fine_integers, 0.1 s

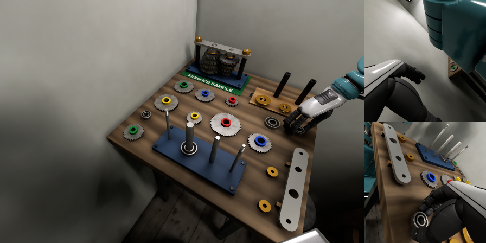R 390 -460 15, -1 0 -100, 14 99 0, 34, tips 15 22 125, 24 71 125, 6 72 125. L 151 361 206, 42 -23 -88, -77 42 -48, 96, tips 15 12 123, 21 -106 124, 4 -106 125. Base. Head -16 50. Camera 178 -21 432, 62 -18 -76, -27 -96 0
39022,-45997,1502,-2152,-31281,-39,3445,1531,2163,12457,2419,7061,12539,596,7156,12504,15122,36051,20568,-14348,24266,-6186,9600,1514,1197,12310,2121,-10565,12424,410,-10619,12530,0,0,0,-2777,8684

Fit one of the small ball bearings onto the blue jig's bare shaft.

39036,-45983,1522,-2152,-31286,-41,2471,1533,2718,12458,2419,6483,12540,595,6674,12504,15123,36049,20568,-14348,24265,-6186,9600,1513,1196,12310,2122,-10565,12424,411,-10619,12530,-10,-10,-1,-2775,8684
